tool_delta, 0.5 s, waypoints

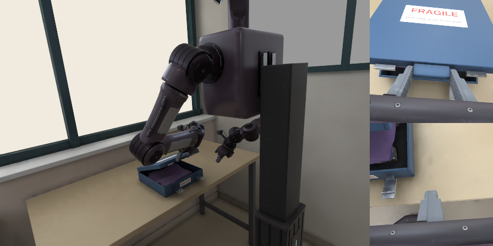R 156 490 1088, -38 82 43, 75 0 67, 0. L -42 430 1025, -37 83 41, 75 0 67, 60. Base. Camera 612, -2 23 97, 100 7 0

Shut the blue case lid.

R500500500 L442498549500496500495 B500500500
